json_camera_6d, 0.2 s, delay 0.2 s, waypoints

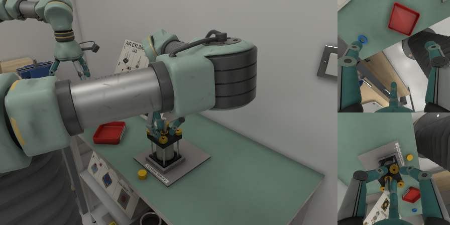R -16 50 719, 2 87 50, -99 -6 14, 32, tips 0 -24 146, 20 12 146, -20 12 146. L -334 -108 885, 2 86 50, 70 34 -62, 142, tips 0 82 147, 71 -41 147, -71 -41 147. Base. Camera 566, -3 -86 -50
{"right": {"position": [-0.016, 0.050, 0.719], "rotation": [-0.148, 0.493, -0.857, -0.989, -0.057, 0.138], "gripper": 0.032, "thumb": [0.000, -0.024, 0.146], "index": [0.020, 0.012, 0.146], "middle": [-0.020, 0.012, 0.146]}, "left": {"position": [-0.334, -0.108, 0.885], "rotation": [0.712, -0.367, 0.598, 0.701, 0.343, -0.625], "gripper": 0.142, "thumb": [0.000, 0.082, 0.147], "index": [0.071, -0.041, 0.147], "middle": [-0.071, -0.041, 0.147]}, "base": [0.000, 0.000, 0.000]}

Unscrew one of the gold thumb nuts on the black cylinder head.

{"right": {"position": [-0.015, 0.069, 0.729], "rotation": [-0.148, 0.494, -0.857, -0.989, -0.056, 0.138], "gripper": 0.032, "thumb": [0.000, -0.025, 0.147], "index": [0.022, 0.012, 0.146], "middle": [-0.021, 0.012, 0.146]}, "left": {"position": [-0.334, -0.109, 0.884], "rotation": [0.712, -0.368, 0.598, 0.701, 0.344, -0.625], "gripper": 0.142, "thumb": [0.000, 0.082, 0.147], "index": [0.071, -0.041, 0.147], "middle": [-0.071, -0.041, 0.147]}, "base": [0.000, 0.001, 0.000]}
